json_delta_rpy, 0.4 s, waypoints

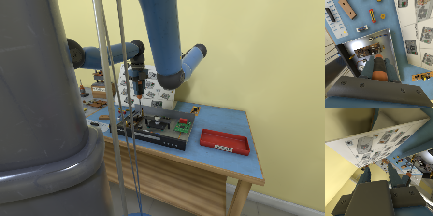R 517 -402 242, 59 54 -60, -75 8 -66, 50. L 438 -216 167, 0 0 -100, 45 -89 0, 30. Base. Camera -338 -132 436, 87 -24 -43, -26 -96 1

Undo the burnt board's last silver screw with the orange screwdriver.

{"left": {"position": {"x": -0.3, "y": 0.6, "z": -8.4}, "rotation": {"roll": 0.1, "pitch": -0.4, "yaw": -5.0}, "grip": 0.00}, "base": {"forward": -0.1, "left": 0.0, "turn_left": 0.0}}
